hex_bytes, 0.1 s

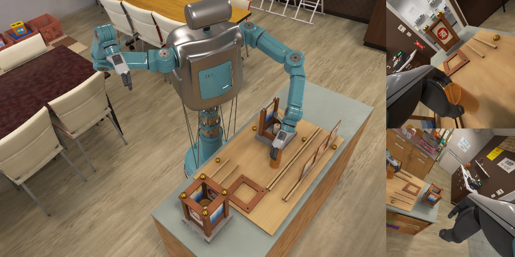R -347 746 984, 1 100 -1, 42 -1 -91, 20, tips 15 22 124, 15 71 126, 7 43 74. L 306 1188 916, 0 100 0, 58 0 81, 52, tips 15 -11 125, 21 -78 126, 4 -77 126. Base. Camera 2101, -7 73 68, 100 10 0

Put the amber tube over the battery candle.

800800800800800800C908008008008008008008008008008008008008008008009DF8008008008008008008007E77FB800800800
